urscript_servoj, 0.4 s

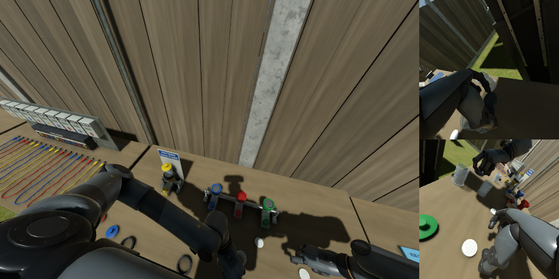R joints 34 89 -88 113 138 -21 -103, 297 -309 46, 2 3 -100, 18 98 3, 30, tips 17 15 108, 27 78 109, 6 44 75, -13 40 66. L joints 40 42 -97 123 60 -43 -41, 186 -29 65, -3 -2 -100, 62 78 -4, 18, tips 17 -22 108, 26 -69 109, 6 -44 65, -13 -41 59. Torso joints 835. Base. Camera 129 24 775, 70 21 -68, 29 -96 0
servoj([0.5963, 1.5531, -1.5380, 1.9739, 2.4069, -0.3649, -1.7907]) # right
rq_move(176) # right
set_thumb([0.017, 0.015, 0.108]) # right
set_index([0.027, 0.078, 0.109]) # right
set_middle([0.006, 0.044, 0.075]) # right
set_ring([-0.013, 0.040, 0.066]) # right
servoj([0.7067, 0.7272, -1.7004, 2.1515, 1.0407, -0.7542, -0.7178]) # left
rq_move(208) # left
set_thumb([0.017, -0.022, 0.108]) # left
set_index([0.026, -0.069, 0.109]) # left
set_middle([0.006, -0.044, 0.065]) # left
set_ring([-0.013, -0.041, 0.059]) # left
set_torso([0.835])
set_base([0.000, 0.000, 0.0000])

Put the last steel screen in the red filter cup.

servoj([0.4962, 1.5129, -1.4973, 1.8823, 2.5271, -0.3700, -1.9592]) # right
set_thumb([0.017, 0.014, 0.108]) # right
set_middle([0.006, 0.044, 0.074]) # right
servoj([0.7756, 0.8073, -1.5375, 2.1794, 1.1542, -0.7588, -0.5935]) # left
rq_move(247) # left
set_thumb([0.017, -0.025, 0.106]) # left
set_index([0.026, -0.064, 0.108]) # left
set_torso([0.836])
set_base([0.000, 0.000, 0.0002])
